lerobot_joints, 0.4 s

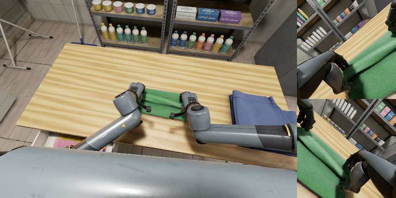R joints 34 62 -92 120 -14 -65 108, 436 -141 840, 14 -1 -99, 99 -2 14, 49, tips 16 14 123, 26 79 124, 6 80 124, -16 80 121. L joints -4 26 -47 111 -19 -58 53, 466 81 841, 14 -1 -99, -98 11 -14, 49, tips 17 -14 123, 26 -79 124, 6 -80 124, -16 -80 121. Torso joints 747. Base. Head 5 62. Camera 114 5 1483, 47 4 -88, 9 -100 0
{"right_j1.pos": 33.9, "right_j2.pos": 61.7, "right_j3.pos": -91.5, "right_j4.pos": 120.1, "right_j5.pos": -14.4, "right_j6.pos": -65.1, "right_j7.pos": 107.8, "right_grip.pos": 51, "right_thumb_x.pos": 16.3, "right_thumb_y.pos": 13.7, "right_thumb_z.pos": 123.4, "right_index_x.pos": 26.5, "right_index_y.pos": 79.2, "right_index_z.pos": 124.3, "right_middle_x.pos": 5.6, "right_middle_y.pos": 80.0, "right_middle_z.pos": 124.2, "right_ring_x.pos": -15.5, "right_ring_y.pos": 79.8, "right_ring_z.pos": 121.4, "left_j1.pos": -3.7, "left_j2.pos": 25.9, "left_j3.pos": -46.5, "left_j4.pos": 110.7, "left_j5.pos": -19.4, "left_j6.pos": -57.7, "left_j7.pos": 52.6, "left_grip.pos": 51, "left_thumb_x.pos": 16.7, "left_thumb_y.pos": -13.6, "left_thumb_z.pos": 123.4, "left_index_x.pos": 26.5, "left_index_y.pos": -79.2, "left_index_z.pos": 124.2, "left_middle_x.pos": 5.6, "left_middle_y.pos": -79.7, "left_middle_z.pos": 124.2, "left_ring_x.pos": -15.5, "left_ring_y.pos": -79.8, "left_ring_z.pos": 121.0, "t1.pos": 747.0, "forward.pos": 0.0, "left.pos": 0.0, "turn_left.pos": 0.0, "pan.pos": 4.9, "tilt.pos": 61.9}

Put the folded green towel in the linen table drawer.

{"right_j1.pos": 39.7, "right_j2.pos": 61.3, "right_j3.pos": -90.5, "right_j4.pos": 121.6, "right_j5.pos": 4.4, "right_j6.pos": -64.2, "right_j7.pos": 101.4, "right_grip.pos": 50, "right_thumb_x.pos": 17.3, "right_thumb_y.pos": 14.8, "right_thumb_z.pos": 123.4, "right_index_x.pos": 26.9, "right_index_y.pos": 79.4, "right_index_z.pos": 124.3, "right_middle_x.pos": 5.6, "right_middle_y.pos": 79.5, "right_middle_z.pos": 124.2, "right_ring_x.pos": -15.6, "right_ring_y.pos": 79.5, "right_ring_z.pos": 121.4, "left_j1.pos": 2.3, "left_j2.pos": 22.7, "left_j3.pos": -45.2, "left_j4.pos": 110.1, "left_j5.pos": -6.3, "left_j6.pos": -70.5, "left_j7.pos": 47.3, "left_grip.pos": 51, "left_thumb_x.pos": 16.7, "left_thumb_y.pos": -14.6, "left_thumb_z.pos": 123.4, "left_index_x.pos": 26.9, "left_index_y.pos": -79.3, "left_index_z.pos": 124.3, "left_middle_x.pos": 5.6, "left_middle_y.pos": -79.4, "left_middle_z.pos": 124.2, "left_ring_x.pos": -15.5, "left_ring_y.pos": -78.8, "left_ring_z.pos": 121.0, "t1.pos": 747.0, "forward.pos": 0.1, "left.pos": 0.0, "turn_left.pos": 0.0, "pan.pos": 4.8, "tilt.pos": 61.8}
